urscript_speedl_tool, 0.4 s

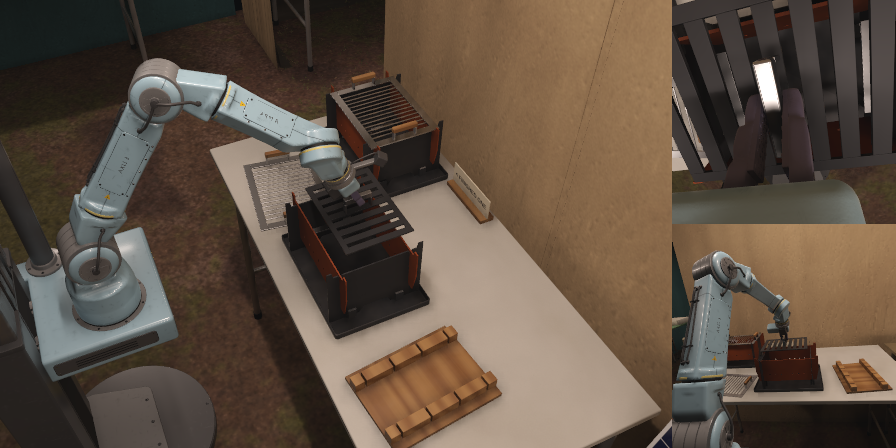R 23 1069 1119, 41 90 17, 41 -1 -91, 12. Base. Camera 1300, -2 72 70, 100 2 0

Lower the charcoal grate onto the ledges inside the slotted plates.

speedl(in_tool([-0.053, 0.021, 0.026, 0.00, 0.00, 0.00]), a=5)
rq_move(255)
set_base([0.000, 0.000, 0.000])
